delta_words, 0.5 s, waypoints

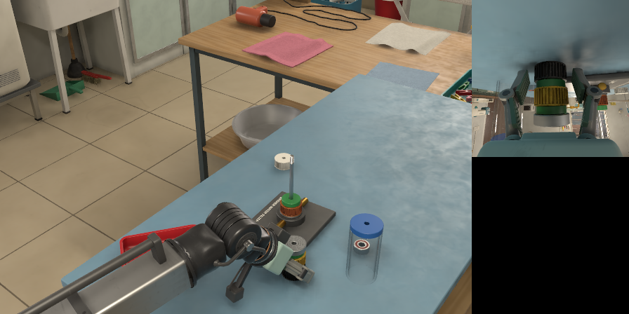R 80 768 807, 47 77 44, -68 0 73, 63. Base. Camera 788, -2 54 84, 100 4 0

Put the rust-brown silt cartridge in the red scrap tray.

R left 50 up 45 near 28 tipaway 0 B500501500
